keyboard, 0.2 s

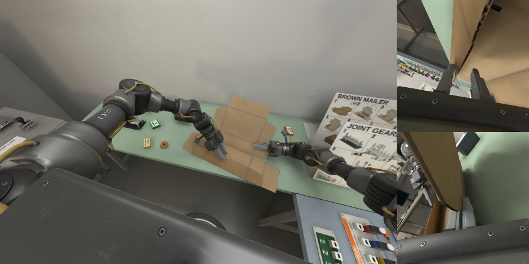R 308 607 394, -92 23 31, 38 58 72, 3. L 131 606 335, 55 69 -48, 45 24 86, 32. Base. Camera 662, 0 78 63, 100 0 0

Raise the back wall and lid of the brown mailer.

R> x3 L> d4 f16 w8 i8 l4 x1
